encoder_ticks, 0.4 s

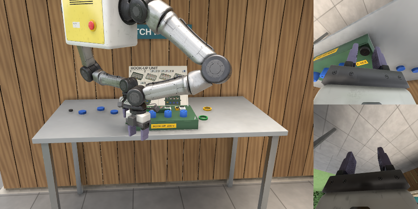R joints 14 59 -124 132 -15 -73 -69, -49 -264 133, -1 0 -100, 1 -100 0, 58. L joints 20 16 -94 109 19 -91 102, 152 -16 97, 0 0 -100, -13 99 0, 38. Torso joints 602. Base. Camera -778 -944 614, 74 59 -33, 62 -78 0
2208,2720,636,3547,1874,1215,1265,58,2280,2234,981,3285,2269,1015,3205,38,602,0,0,2048

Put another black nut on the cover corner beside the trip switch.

2208,2720,636,3547,1874,1214,1265,58,2283,2235,989,3321,2276,979,3209,38,602,0,0,2048
